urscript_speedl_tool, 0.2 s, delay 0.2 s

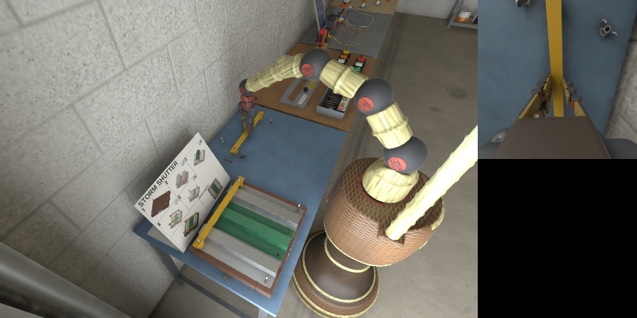R 23 982 1096, 0 100 0, -88 0 47, 25. Base. Camera 1834, -2 75 66, 100 3 0

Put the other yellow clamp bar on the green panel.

speedl(in_tool([0.050, -0.036, -0.121, 0.00, 0.00, 0.00]), a=5)
rq_move(255)
set_base([0.000, 0.000, 0.00])
